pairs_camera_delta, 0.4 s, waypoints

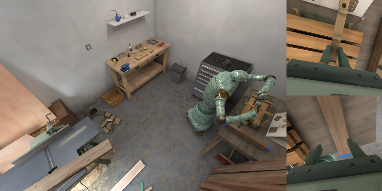R 1106 331 1309, 9 65 75, -79 50 -34, 75. L 1341 148 1341, 33 79 51, -72 56 -40, 23. Base. Camera 2236, -8 -65 -75

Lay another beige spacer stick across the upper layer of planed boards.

R: position x=-23 y=+19 z=+6 rotation rx=-0.4 ry=-4.4 rz=-4.2 | L: position x=-55 y=+44 z=-30 rotation rx=-0.4 ry=+0.0 rz=+0.3 grip=-23 | base forward=+0 left=+0 turn_left=+0.0
